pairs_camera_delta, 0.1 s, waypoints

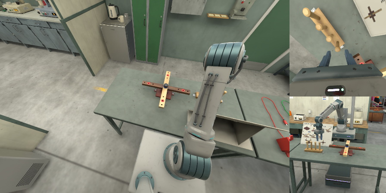R 497 -92 759, 0 58 82, -74 55 -39, 46. Base. Camera 727, 0 -57 -82

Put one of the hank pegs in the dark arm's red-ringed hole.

position x=+0 y=+4 z=+6 rotation rx=+0.1 ry=+0.6 rz=+0.5 grip=-8 | base forward=+0 left=+0 turn_left=+0.0
